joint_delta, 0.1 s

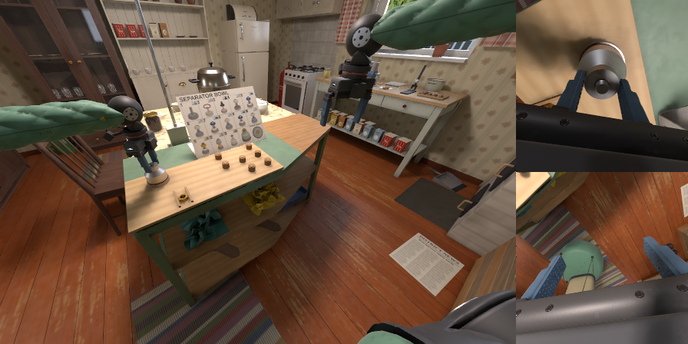R joints -15 126 23 119 123 -78 37, 602 -398 1054, 0 0 -100, 0 -100 0, 110. L joints 104 51 -103 107 -83 85 -50, 755 257 873, 0 0 -100, 97 -25 0, 46. Torso joints 488. Camera 139 -20 1263, 77 -18 -62, -23 -97 0

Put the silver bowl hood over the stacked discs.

L500500500500500500500514
